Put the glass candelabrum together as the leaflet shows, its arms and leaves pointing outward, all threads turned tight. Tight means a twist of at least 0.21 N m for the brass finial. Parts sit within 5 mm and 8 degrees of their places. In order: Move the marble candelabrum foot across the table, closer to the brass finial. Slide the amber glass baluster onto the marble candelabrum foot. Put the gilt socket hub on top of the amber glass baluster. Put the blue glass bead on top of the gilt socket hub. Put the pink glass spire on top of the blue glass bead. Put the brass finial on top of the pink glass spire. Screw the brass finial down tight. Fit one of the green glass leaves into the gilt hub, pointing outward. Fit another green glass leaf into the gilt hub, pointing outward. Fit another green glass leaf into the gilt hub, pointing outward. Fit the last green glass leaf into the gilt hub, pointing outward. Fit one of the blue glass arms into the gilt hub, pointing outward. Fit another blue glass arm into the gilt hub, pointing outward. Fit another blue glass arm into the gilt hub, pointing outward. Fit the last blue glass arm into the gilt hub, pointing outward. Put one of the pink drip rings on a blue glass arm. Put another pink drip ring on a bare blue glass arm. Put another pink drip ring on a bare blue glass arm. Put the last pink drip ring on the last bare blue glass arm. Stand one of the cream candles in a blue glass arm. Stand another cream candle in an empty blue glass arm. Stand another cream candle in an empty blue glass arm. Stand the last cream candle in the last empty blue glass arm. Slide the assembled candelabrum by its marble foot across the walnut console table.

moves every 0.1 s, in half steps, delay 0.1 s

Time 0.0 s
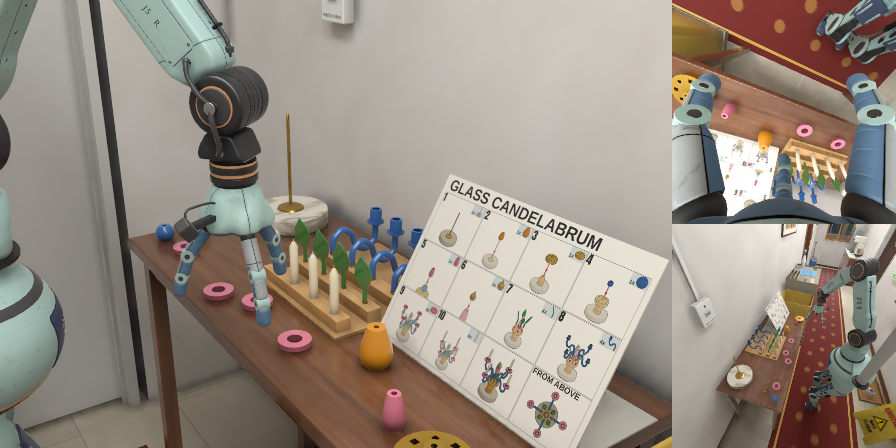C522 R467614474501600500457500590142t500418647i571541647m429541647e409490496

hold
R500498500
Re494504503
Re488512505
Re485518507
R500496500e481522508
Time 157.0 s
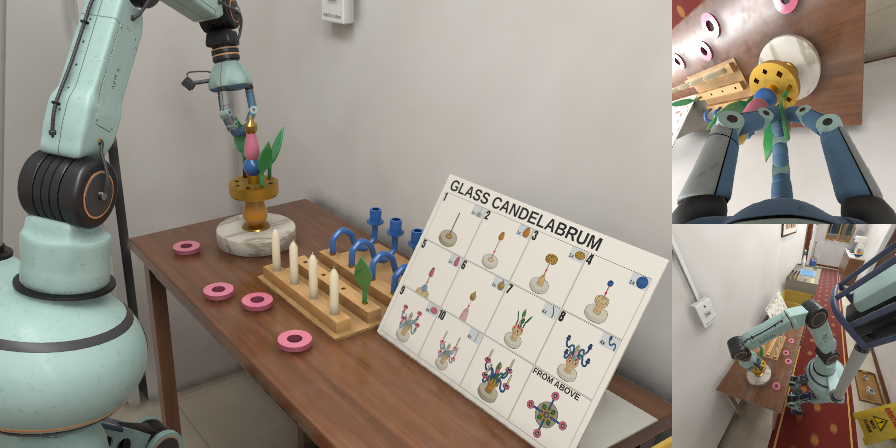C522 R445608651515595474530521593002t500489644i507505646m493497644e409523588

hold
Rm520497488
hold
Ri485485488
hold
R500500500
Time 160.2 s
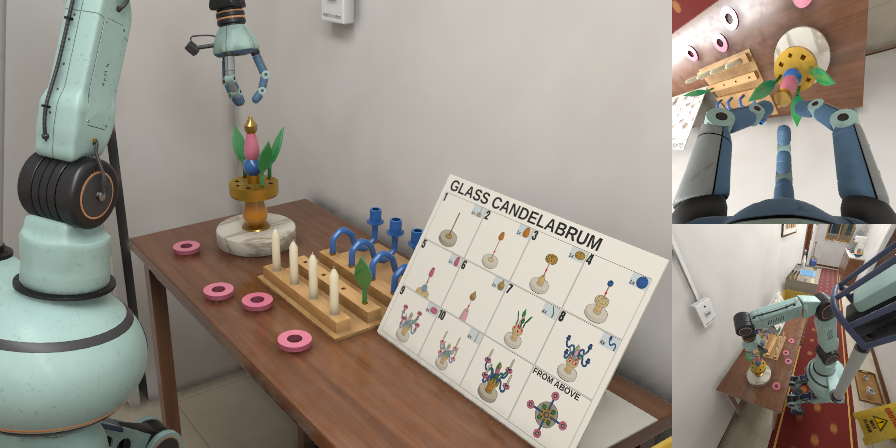C522 R452587639514597481529514595029t500477646i519512647m481511646e406516573

R552494407512498503500
R550508409512498501500
R550524411510498501500
R548536413510498501500
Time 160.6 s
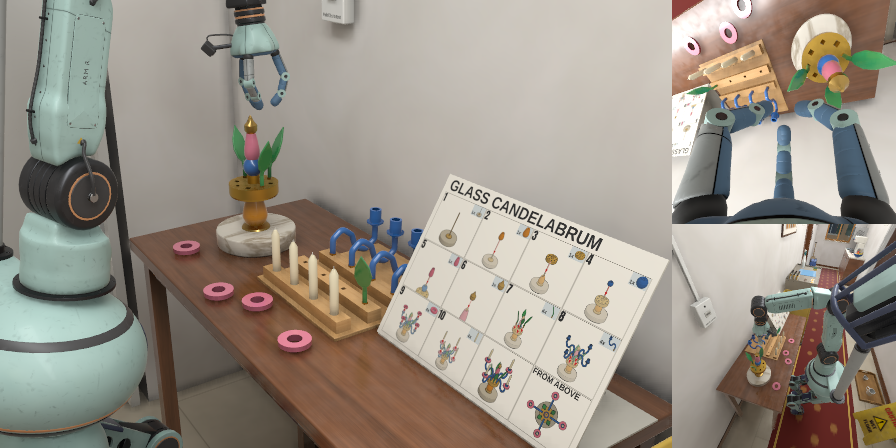C522 R465586617512599493527504596029t500477646i519512647m481511646e399512557

R548542415512498501500
R548544415512498501500
R546546415512500501500
R547546417512498501500
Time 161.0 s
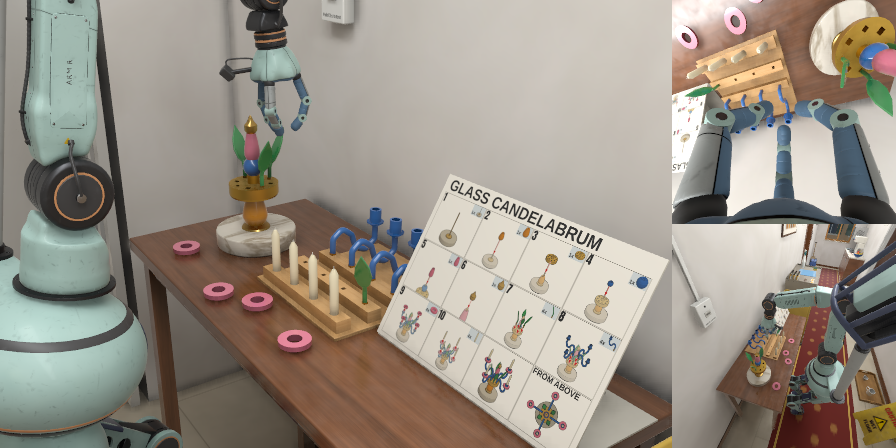C522 R475595599511599502526495597029t500477646i519512647m481511646e396511556

R546546415510498501500
R546546415510498499500
R548546415512498499500
R546546415512498501500
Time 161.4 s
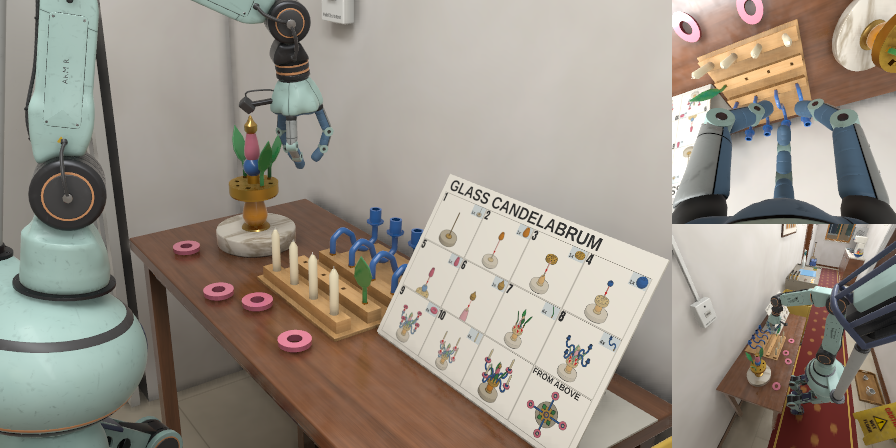C522 R486605581510599512524486596029t500477646i519512647m481511646e401512559

R547546417510498501500
R549546417510498501500
R548546415512500501500
R547546417512500499500
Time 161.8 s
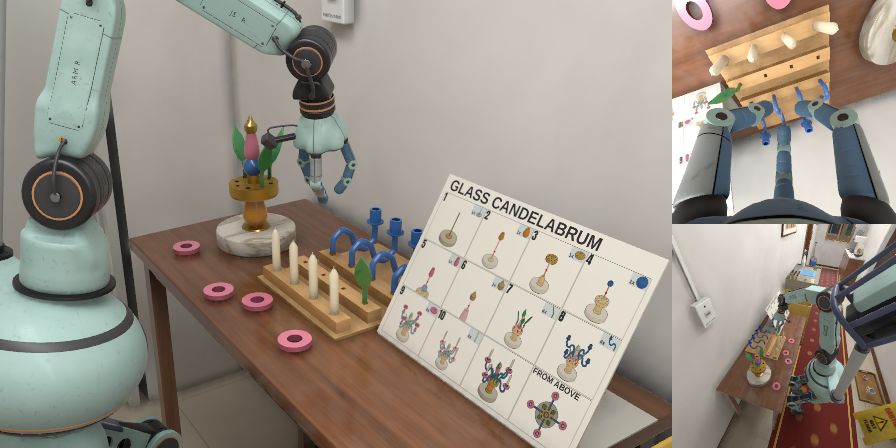C522 R497615563508597521523478595029t500477646i519512647m481511646e416516557

R547546417512498499500
R543542424510498501500
R534534439508498501500
R524524458504500500500
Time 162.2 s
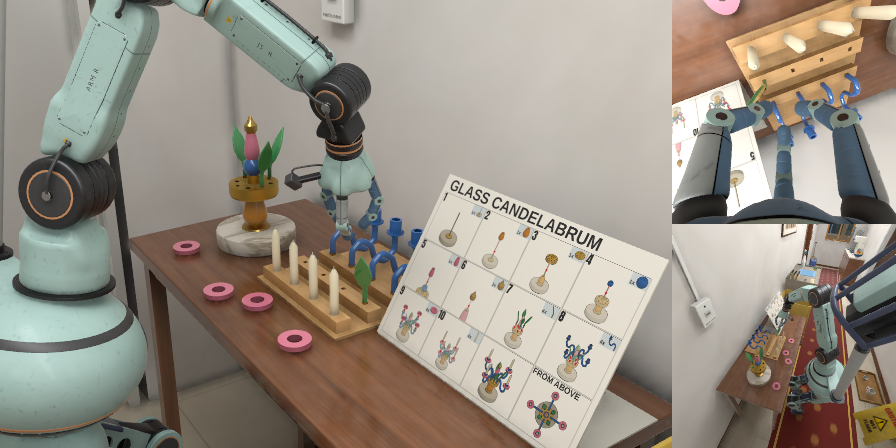C522 R507624546507595530522470593029t500477646i519512647m481511646e432522549

R512514477502500498500
R505506489
hold
hold
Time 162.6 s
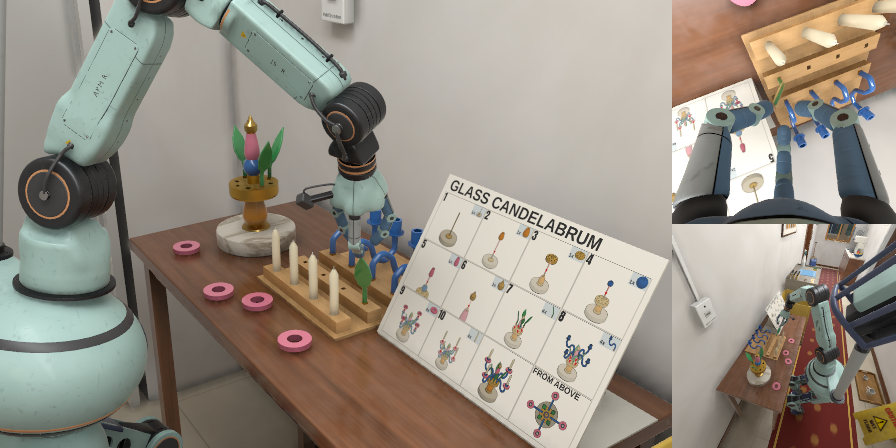C522 R509627541507595531521468592029t500477646i519512647m481511646e435523547

hold
R501518506
R501538508500500498500
R503548510
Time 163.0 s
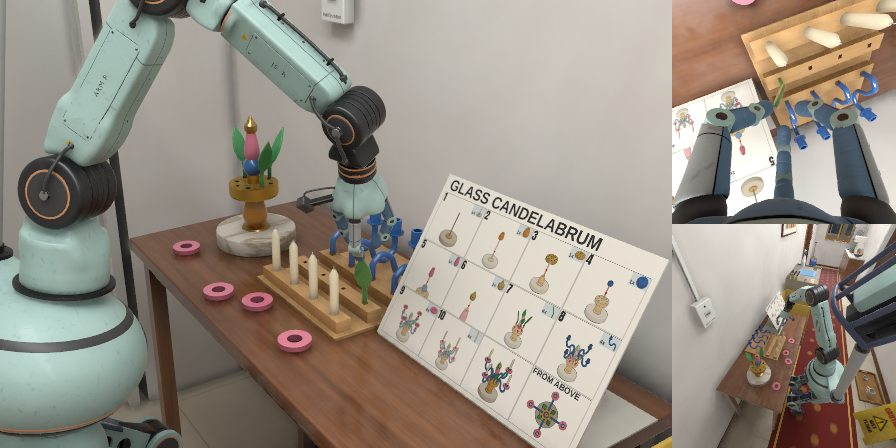C522 R509631542508595531521468592029t500477646i519512647m481511646e436524547

R503550508498500498500t500504500i496497500m504498500
R501540506
R501526506t500504500i496497500m504498500
R500514502t500504500i495497500m504498500
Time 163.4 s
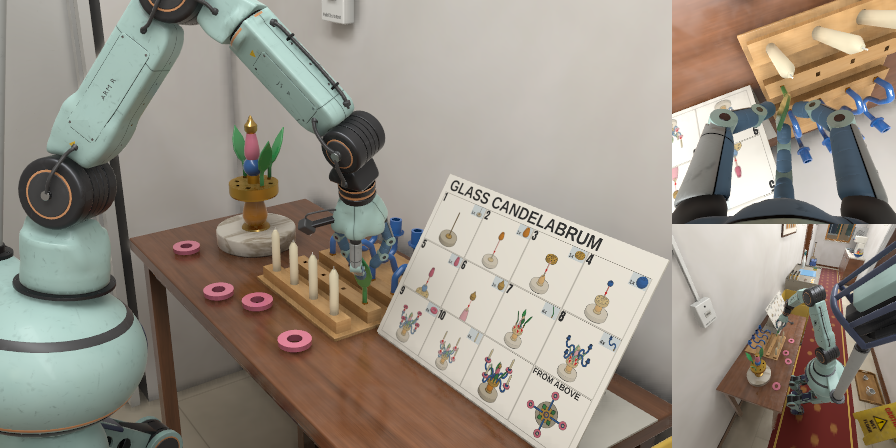C522 R510640544508595530521469593021t500481646i516509647m484509646e440527547

Rt500504500i495497500m504498500
R500500500t500504500i495497500m504497500
Rt500504500i499499499m504497500
Rt500504500i500500499m504497500
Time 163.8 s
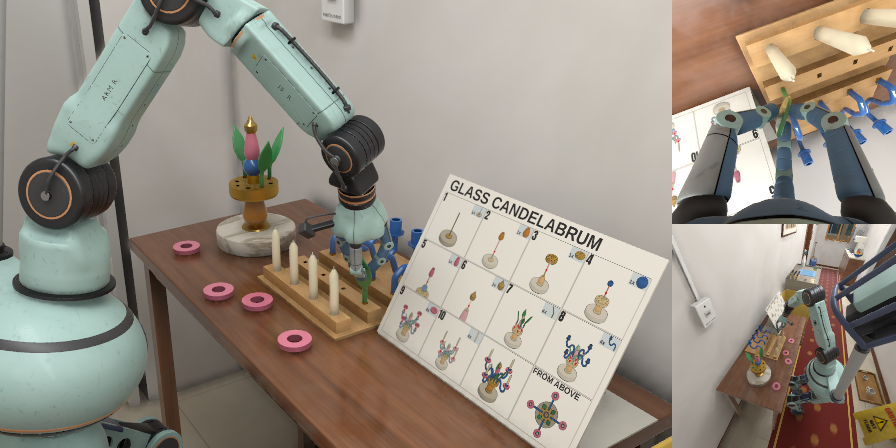C522 R510640544508595530521469593012t500486646i512507647m488507647e440527547

Rt500504500m505497499
Rt500504500m505497499
R500502500t500499500m506496499
hold
Rm506495499
Rt500509496i491494495m510492493
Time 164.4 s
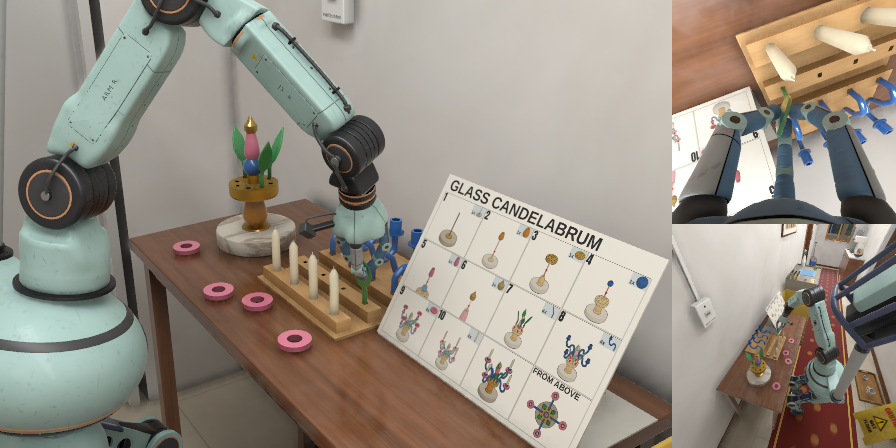C522 R510640544509595530521469593009t500487647i513508646m492506648e440527547

Rt500518491i481489488m520487484
Rt500524486i475485481m526483476
Rt500522487i478486483m524483478
R498496500m523483479
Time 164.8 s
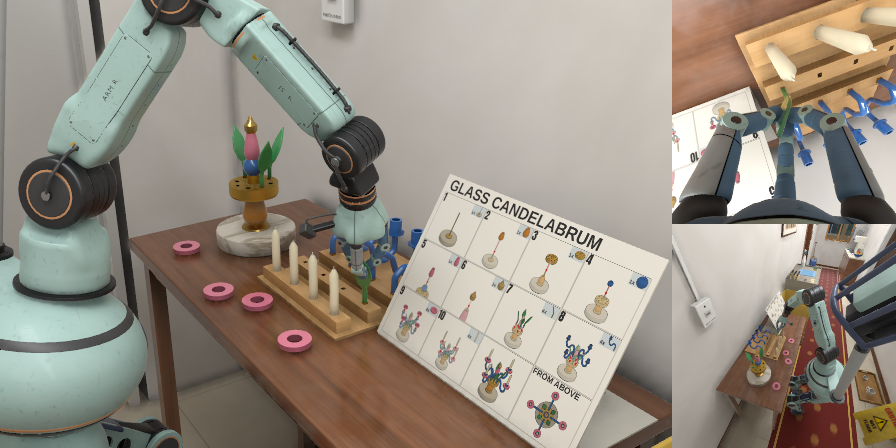C522 R510641544509595530521468593001t500490646i507506644m496506646e440527547

R498480498
R500458498
R498442500
R495438509500502500500
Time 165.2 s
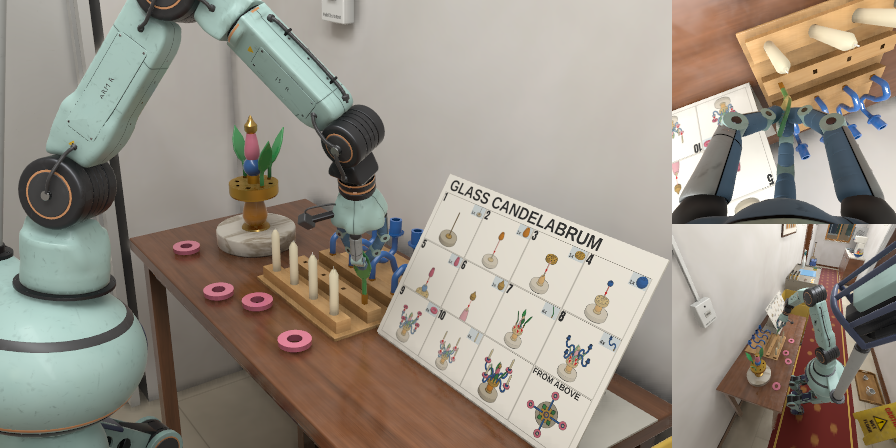C522 R509633544509595530521468593001t500491646i507506644m496506646e436524548

R473448535500508500500
R450458565498516502500
R437466580498520502500
R434472585498522502500
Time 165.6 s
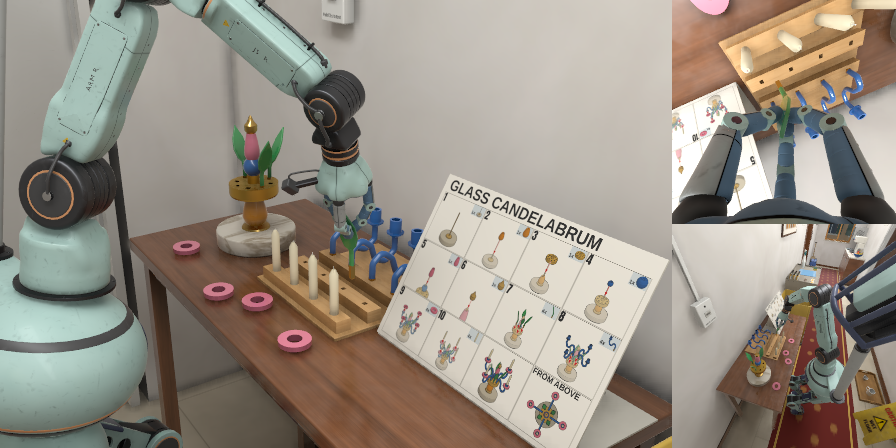C522 R500623556511595528531469590001t500491646i507506644m496506646e421517554

R434474585500522502500
R434474585500520502500
R434474585500520502500
R436474584500520500500
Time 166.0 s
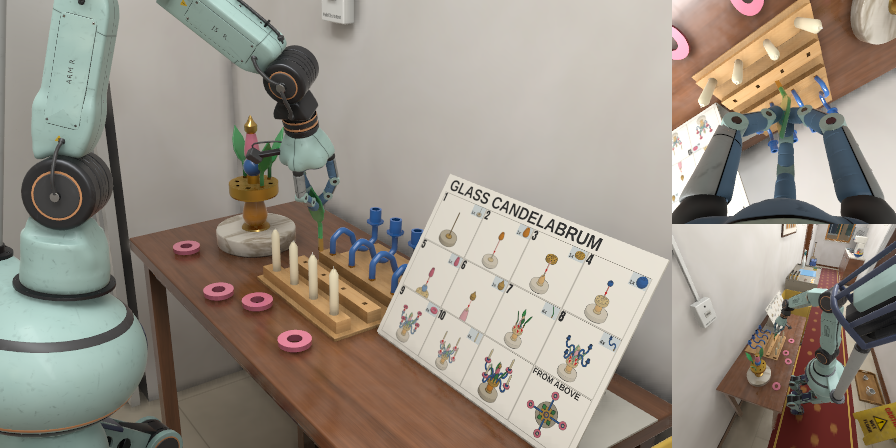C522 R486618574515595526545470584001t500491646i507506644m496506646e402512558

R436474584500520500500
R435474582502520502500
R435474582502522502500
R436474584502522502500
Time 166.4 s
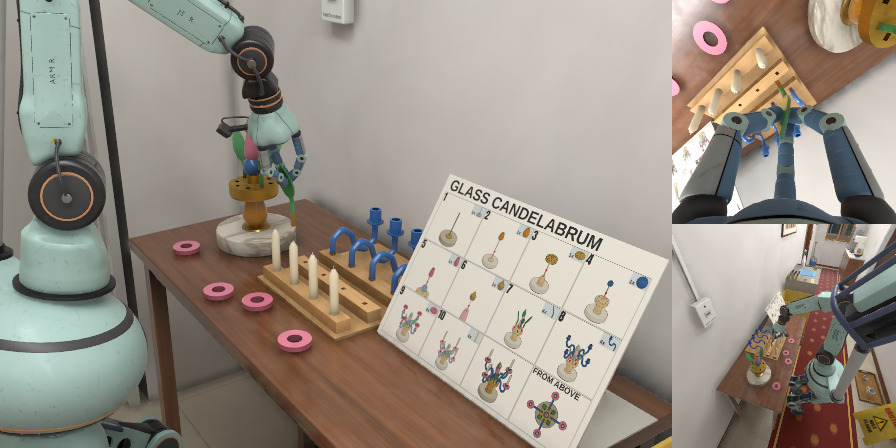C522 R471612592520595523558470576001t500491646i507506644m497506646e387511553

R436474584502520500500
R436476584502520500500
R436476584502520500500
R436474586502520500500
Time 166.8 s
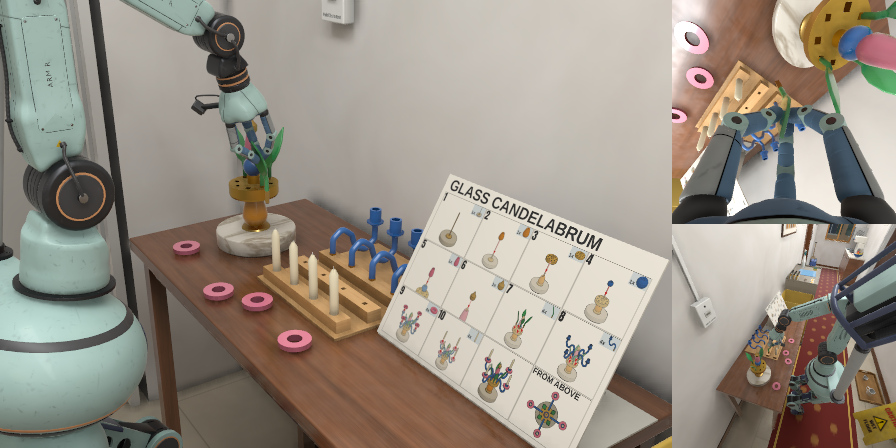C522 R457606610524595520569469565001t500491646i507506644m497506646e384510544

R436474586502520502500
R441476582504520502500
R454480565504516500500
R466488545502510500500
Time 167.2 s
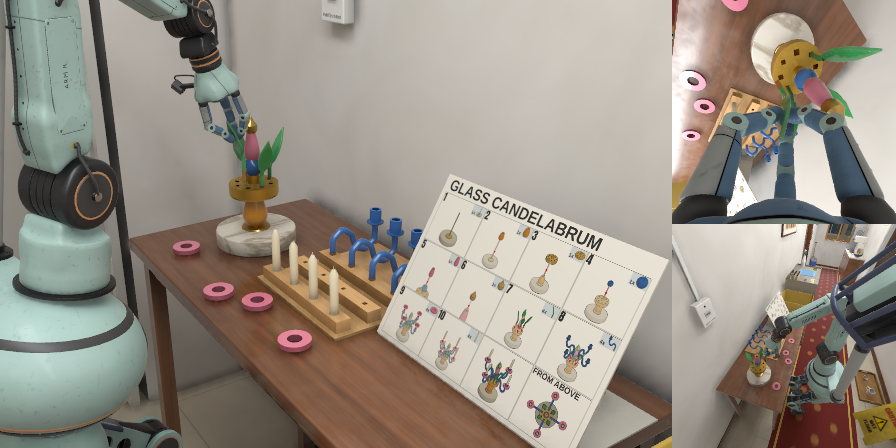C522 R444601626527595518578467554001t500491646i507506644m497506646e391510542

R480494526
R493496511500502502500
R498498502
hold
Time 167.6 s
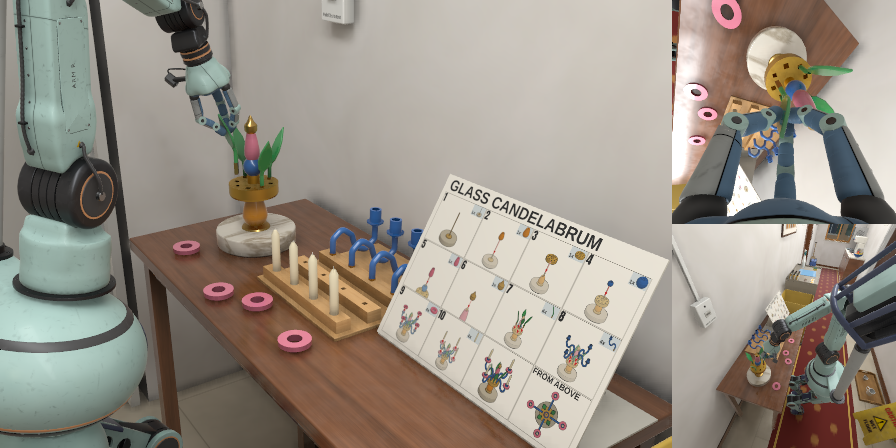C522 R441600630527595517579468552001t500491646i507506644m497506646e393510544

hold
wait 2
R500514500504506500500
R498526500506510499500
R498524500
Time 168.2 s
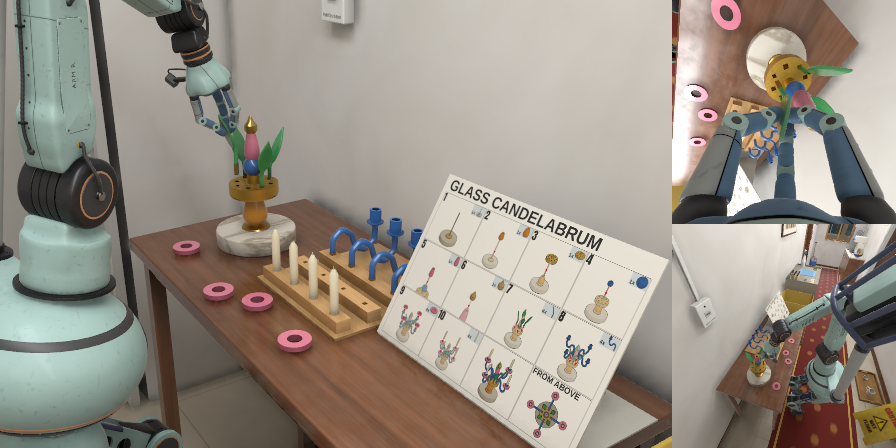C522 R441602630527594518581467549001t500491646i507506644m497506646e393510544

R500518500502502500500
R500512500
R500508498
R500508500
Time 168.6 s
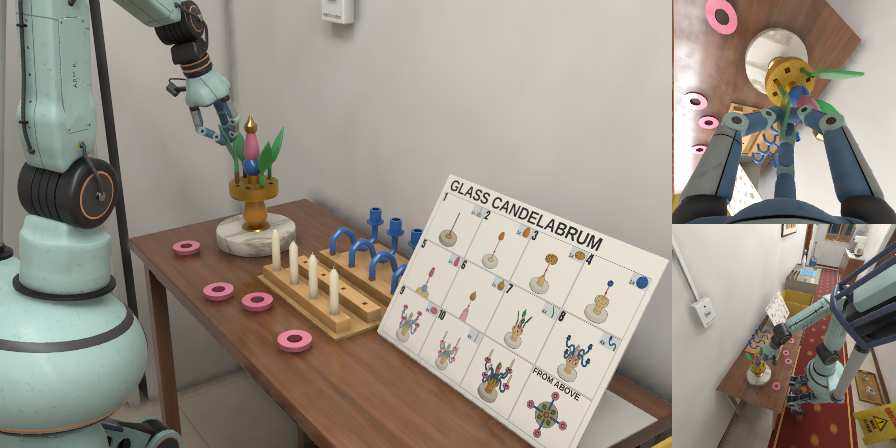C522 R441606630528594519582466547001t500491646i507506644m497506646e394510545

R500508500
R500508500
R500506500
R500504500
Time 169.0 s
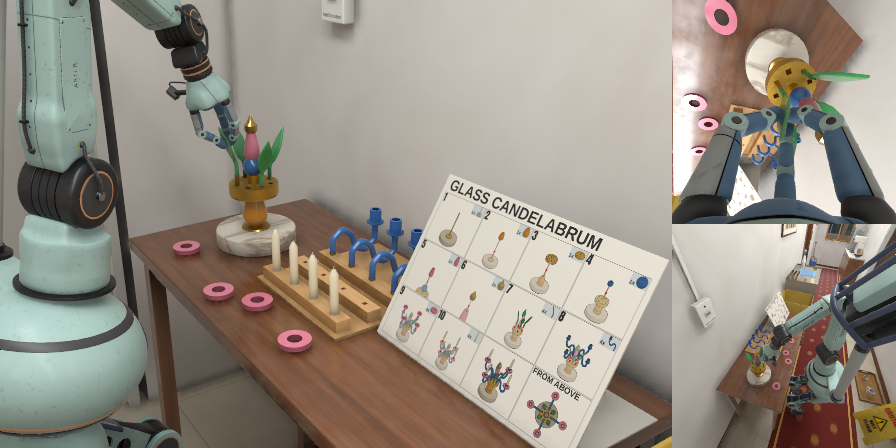C522 R441608630528594519582466547001t500491646i507506644m497506646e394510546

hold
hold
hold
R500508500
R500516500
